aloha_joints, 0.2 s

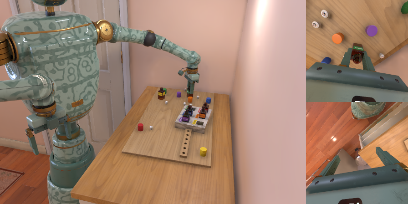R joints 84 57 -93 129 -133 102 -139, 345 -224 1028, 0 0 -100, 0 100 0, 110. L joints 22 78 -37 60 112 -82 57, 322 680 918, -1 0 -100, -84 54 1, 31. Torso joints 422. Base. Camera 1047 -494 1526, -59 67 -45, 75 66 0
[0.383, 1.358, -0.640, 1.046, 1.949, -1.431, 0.988, 0.28, 1.470, 1.001, -1.631, 2.259, -2.317, 1.778, -2.424, 1.00, 0.422, 0.000, 0.000, 0.000]

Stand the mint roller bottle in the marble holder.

[0.384, 1.404, -0.633, 1.106, 1.978, -1.463, 0.999, 0.24, 1.470, 1.003, -1.631, 2.260, -2.317, 1.777, -2.425, 1.00, 0.422, 0.000, 0.000, 0.000]
